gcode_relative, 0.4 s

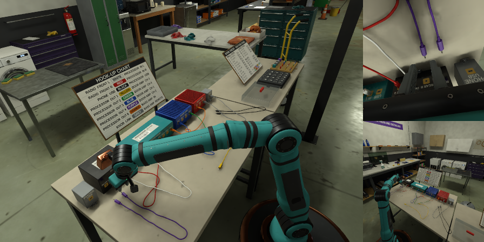R 820 236 67, 33 -14 -93, 38 92 0, 28. Base. Camera 362 739 815, 27 -78 -57, -96 -29 -5

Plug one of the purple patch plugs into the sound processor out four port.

G91 G1 X0.3 Y-0.1 Z-11.4
